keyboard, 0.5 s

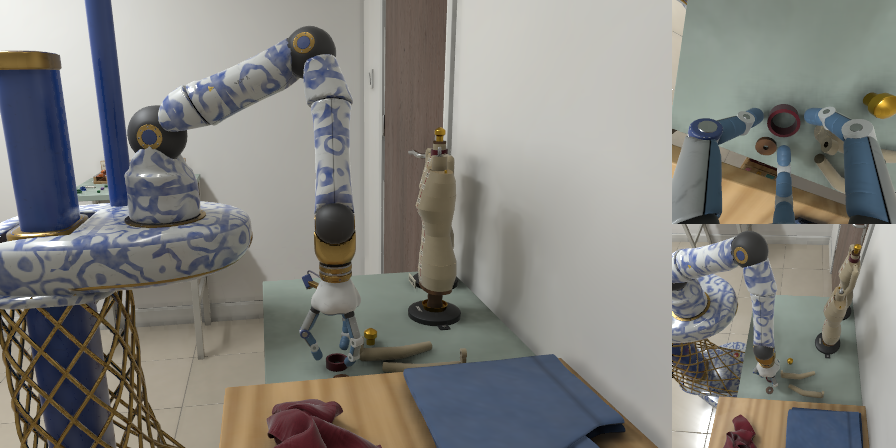R -6 501 936, 0 100 0, 99 0 14, 54, tips 0 -35 147, 30 18 147, -30 18 147. Base. Camera 533, 0 26 97, 100 2 0

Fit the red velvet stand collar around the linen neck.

> f11
